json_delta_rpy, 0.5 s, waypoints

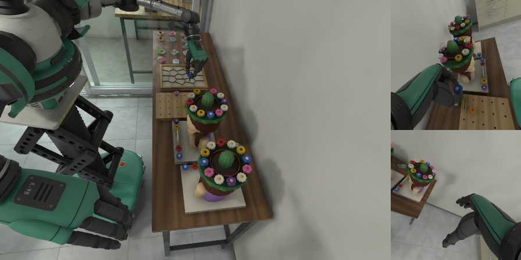R 367 -461 454, 0 0 -100, 100 0 0, 96, tips 15 -12 123, 21 106 124, 4 106 125, -13 107 122, -28 104 102. L 497 203 267, -16 -13 -98, -64 77 0, 12, tips 15 -27 124, 16 -63 125, 7 -45 63, -10 -41 56, -22 -41 51. Base. Camera 510 -557 814, 4 63 -77, 99 6 10

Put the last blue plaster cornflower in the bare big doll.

{"right": {"position": {"x": 0.0, "y": -0.9, "z": 0.3}}, "left": {"position": {"x": 59.0, "y": -82.7, "z": 32.0}, "rotation": {"roll": 0.3, "pitch": -0.3, "yaw": -3.1}, "grip": 0.00, "thumb": {"thumb_x": 1.1, "thumb_y": -13.2, "thumb_z": -3.8}, "index": {"index_x": 1.6, "index_y": 11.9, "index_z": -3.5}, "middle": {"middle_x": 0.0, "middle_y": -0.4, "middle_z": -0.3}, "ring": {"ring_x": 0.2, "ring_y": -1.2, "ring_z": -0.7}, "little": {"little_x": 0.8, "little_y": 0.7, "little_z": 0.5}}, "base": {"forward": -0.1, "left": 0.2, "turn_left": 0.0}}
